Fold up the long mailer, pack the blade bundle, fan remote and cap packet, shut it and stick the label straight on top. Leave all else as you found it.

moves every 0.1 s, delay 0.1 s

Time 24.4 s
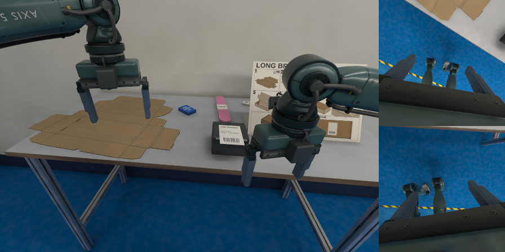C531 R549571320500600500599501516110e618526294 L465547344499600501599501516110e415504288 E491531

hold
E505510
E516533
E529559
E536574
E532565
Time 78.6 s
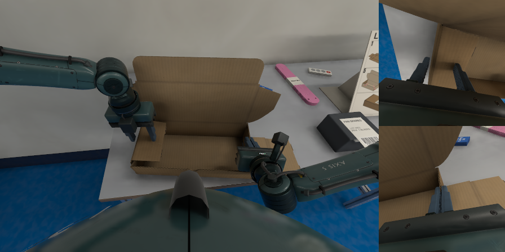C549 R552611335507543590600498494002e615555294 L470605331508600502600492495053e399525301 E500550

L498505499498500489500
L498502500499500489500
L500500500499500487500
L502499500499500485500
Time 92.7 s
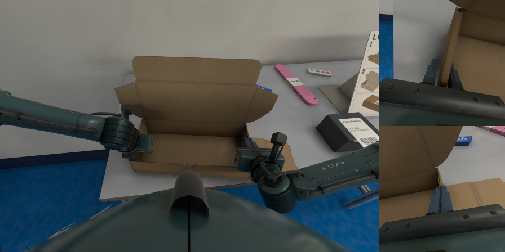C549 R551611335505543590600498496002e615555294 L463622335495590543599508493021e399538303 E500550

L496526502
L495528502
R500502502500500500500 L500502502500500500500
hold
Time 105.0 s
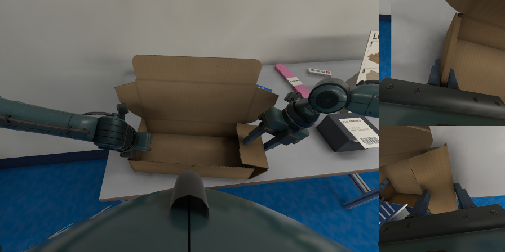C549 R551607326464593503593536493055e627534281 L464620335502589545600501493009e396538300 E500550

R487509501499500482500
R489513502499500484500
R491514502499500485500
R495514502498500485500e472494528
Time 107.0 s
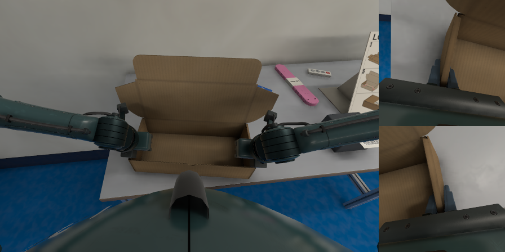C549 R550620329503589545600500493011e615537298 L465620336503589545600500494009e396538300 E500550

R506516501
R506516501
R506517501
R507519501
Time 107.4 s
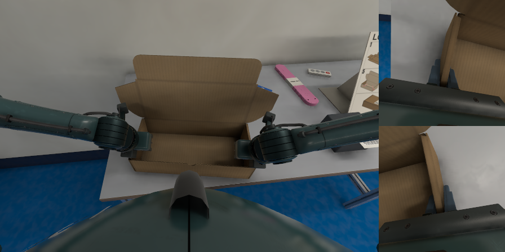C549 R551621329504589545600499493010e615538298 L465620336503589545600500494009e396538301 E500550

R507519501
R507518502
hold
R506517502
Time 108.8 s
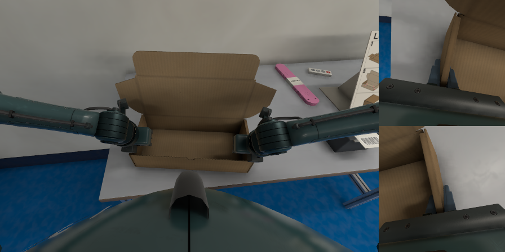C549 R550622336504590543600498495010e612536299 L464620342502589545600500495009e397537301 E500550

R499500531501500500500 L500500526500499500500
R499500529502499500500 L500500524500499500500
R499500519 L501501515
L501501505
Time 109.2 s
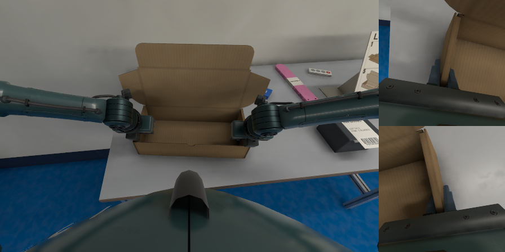C549 R550622346503590543600498496010e610536301 L464620351501589546600501496009e400537302 E500550

L501500500499500500500
hold
hold
R499500500501501500517 L501501499499500500517
hold
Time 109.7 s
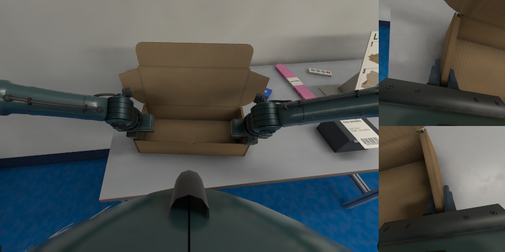C549 R550622347503590543600498496010e610536301 L464620352501589546600501496009e400537303 E500550

hold
R501502499
R501500498500500500500 L500498499499500500500
R501489494498500500500e503489497 L500488495497500500500e498489499
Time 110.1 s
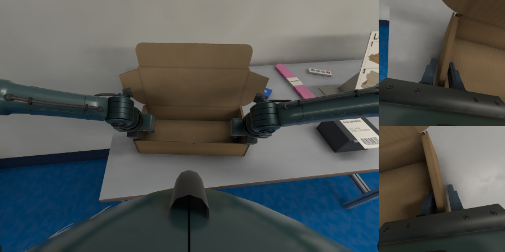C549 R550622347503590544600498495027e610536301 L464620351501589545600501496026e400537303 E500550

R501476491495500501500 L500477490494500499500
R501468490494500501500 L500470488493500499500
R501468489493499500500 L500469488492500500500
R501469489494499500500 L500469488492500500500
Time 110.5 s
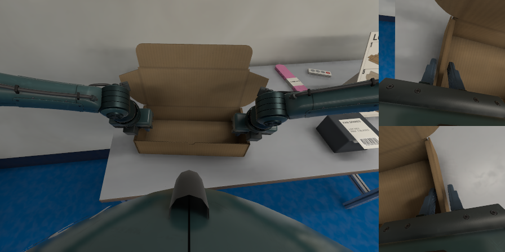C549 R550612343502593538600499496027e613529298 L464611348502593538600500496026e398530301 E500550

R504469492494500501540 L498471489493500500500e497481494
R519473504496501500540e513487484 L490481489495500500500
R535477519497502500540e516490480 L482491490
R545480526498503500540e519494477 L476498491
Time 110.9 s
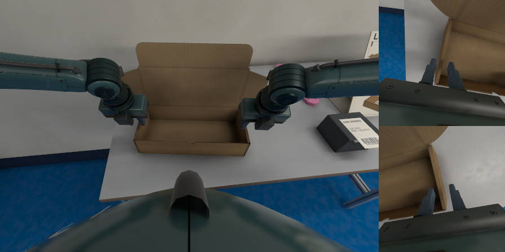C549 R555600343502595531600500495041e618523292 L461600343502595530600499496026e394524296 E500550

R546480527499504500532e517498479 L475499492
R546479527500504500500e512497483 L475497492
R546480527500503500500 L475497491
R546480527499503500500 L475498491
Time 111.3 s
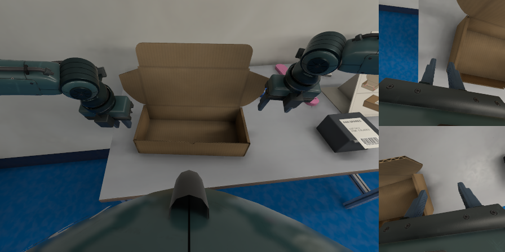C549 R574591354503596529600500490077e624521284 L451599339502596530600499496026e385525287 E500550

R546480528499503500500 L475497492
R547482528499503499500 L475497491
R547484527499504499500 L476498491
R548488527499504500500e496499506 L476498491
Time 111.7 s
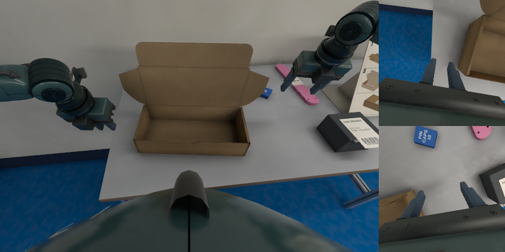C549 R594583365504596527599500486078e625522283 L441598336502596529600499496026e378527277 E500550

R547494528500503500500e493499511 L475497492
R545508527500503499500e491504514 L475497492
R539522524500503499500e490511517 L476497492
R526539516500502500500e493517513 L476497492
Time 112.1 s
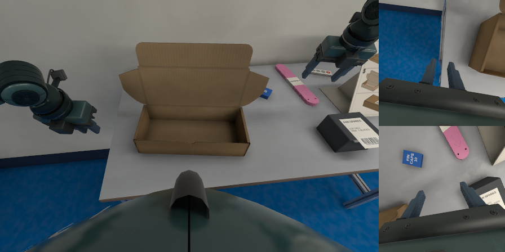C549 R613583375505597526598500481078e621523289 L431597332502596529600499496026e373529266 E500550

R511551508e495519510 L475497491501500501500
R502557502 L475498491
R500554500 L477498492
R500535500 L485498495
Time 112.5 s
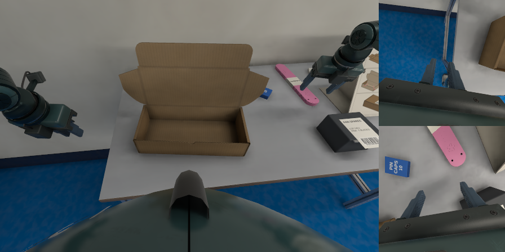C549 R618604378505597525598500480078e619532292 L420596329501595530600500496026e370533254 E500550

R499514500
L499500500
hold
hold
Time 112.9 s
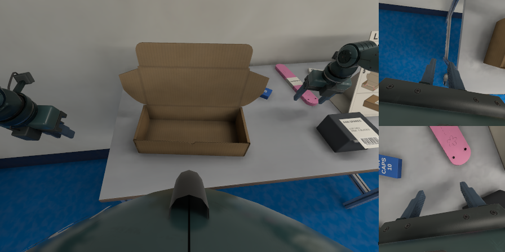C549 R618610378505596526598500481078e619534293 L418595328501595530600500496026e370534253 E500550

hold
hold
R501499499
hold
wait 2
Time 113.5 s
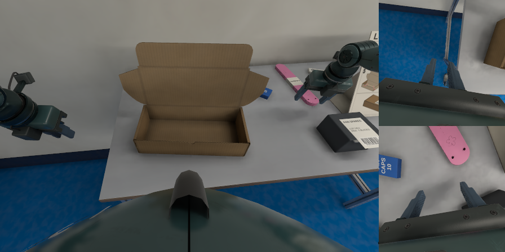C549 R618609378505596526598500481078e619534292 L418595328501595530600500496026e370534253 E500550

hold
B500498502
B500494504
B500490507
B501485510
B501481514
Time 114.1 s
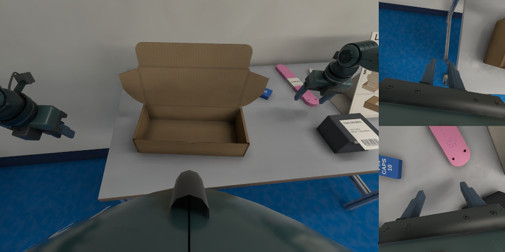C549 R618609378505596526598500481078e620534293 L418595328501595530600500496026e371534252 E500550

B501477516
B501474518
R500500500 B501471521
B501468523
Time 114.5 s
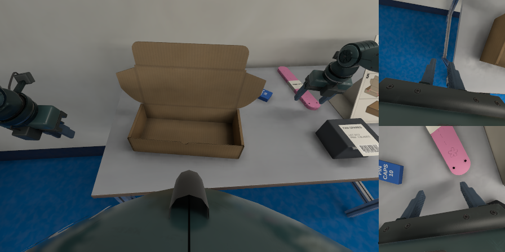C549 R618609378505596526598500481078e620534293 L418595328501595530600500496026e371534252 E500550

B501465525
B502463526
B502462527
B502461527
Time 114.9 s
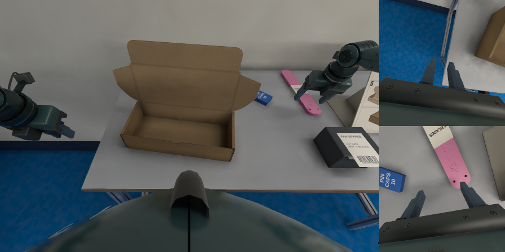C549 R618609378505597526598500481078e621534294 L418595328501595530600500496026e372534252 E500550

B502460528
B502460528
B502461528
B502462527
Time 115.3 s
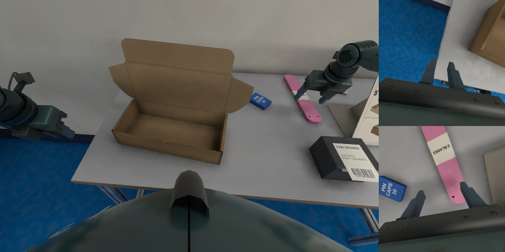C549 R618610378505597526598500481078e620534294 L418595328501595530600500496026e372534251 E500550

B502463526
B502464525
B501467523
B501470522
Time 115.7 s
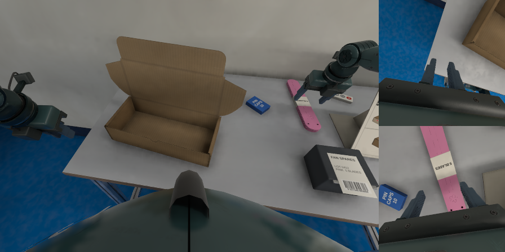C549 R618610378505597526598500481078e620534293 L418595328501595530600500496026e371534252 E500550

B501473519
B501476517
B501480514
B501484511
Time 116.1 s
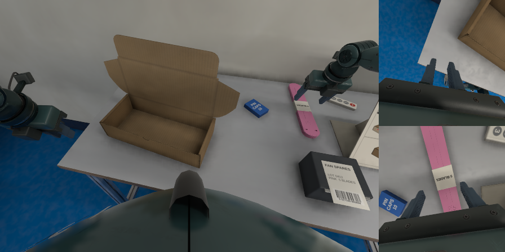C549 R618610378505597526598500481078e620534293 L418595328501595530600500496026e370534252 E500550

B500488508
B500493505
hold
hold
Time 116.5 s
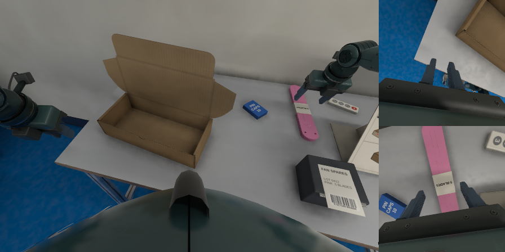C549 R618610378505597526598500481078e619534293 L418595328501595530600500496026e370534253 E500550

hold
hold
hold
R502510501
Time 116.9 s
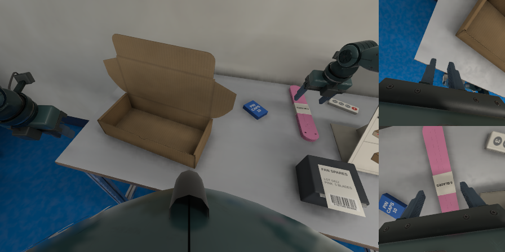C549 R618609378505597526598500481078e619534292 L418595328501595530600500496026e370534253 E500550

R503520503
R503525503
R502522502
R501520500
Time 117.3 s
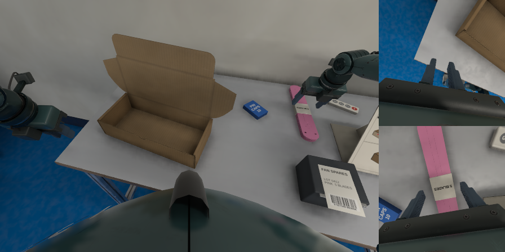C549 R619618379505597525598500481078e617538294 L418595328501595530600500496026e370534253 E500550

R500519500500500500465
R500513500
hold
R500501500
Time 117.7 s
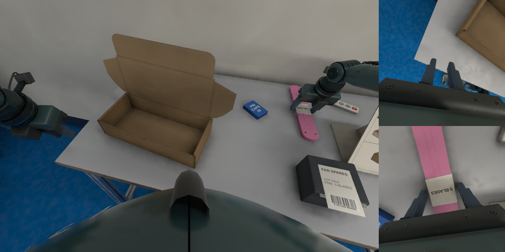C549 R619623379505597525598500481059e616541295 L418595328501595530600500496026e370534253 E500550

hold
hold
hold
hold
R499478498500499500500
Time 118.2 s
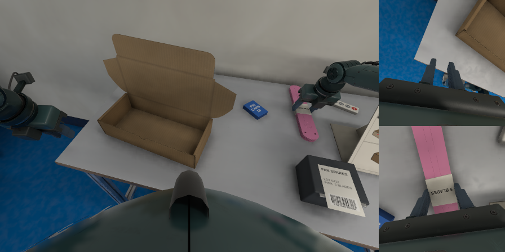C549 R619623379505597526598500481052e616541296 L418595328501595530600500496026e370534253 E500550

R496457493500497500500e513475487 Le500500499
R489449481501491500500e522470474
R480458466500484500500
R475467458500481500500
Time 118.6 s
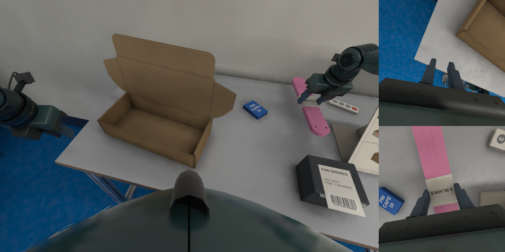C549 R615607371502596526600500493052e624532286 L418595328501595530600500496026e370534253 E500550

R473471456500479500500
R472475454500479500500
R472476453499478500500
R472478452499478500500
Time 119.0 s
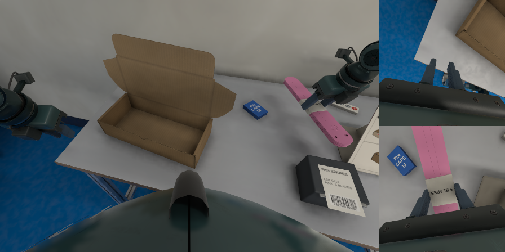C549 R603596353494597526597500522052e633530270 L418595328501595530600500496026e370534253 E500550

R472478452500478500500
R471480452500478500500
R469480452500477500500
R467481454500477500500
